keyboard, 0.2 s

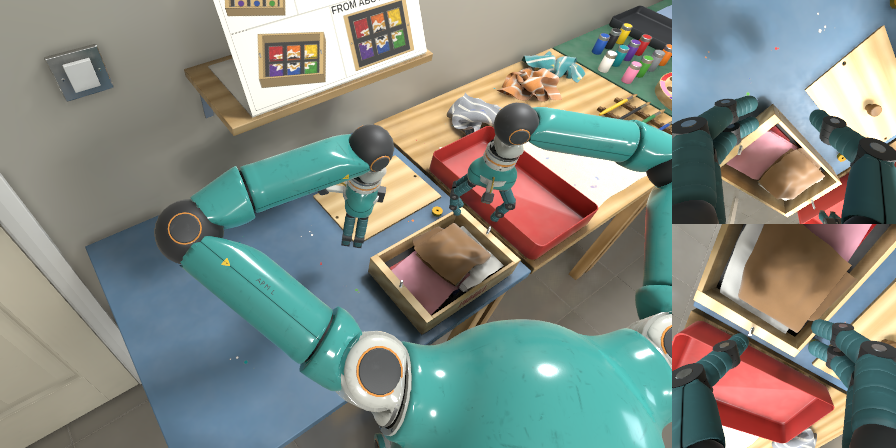R 321 717 622, -2 100 3, -95 -2 30, 60, tips 0 -44 146, 12 34 147, -12 32 147. L 60 702 562, -4 99 13, 13 -13 98, 50, tips 0 34 145, 12 -33 147, -12 -33 147. Base. Camera 862, 3 78 63, 100 -3 0

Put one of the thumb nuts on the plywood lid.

R> a4 f2 w13 q6 x11 thumb 0 6 -1 index 0 -1 -1 middle 0 -1 -1 L> a5 f3 w7 q4
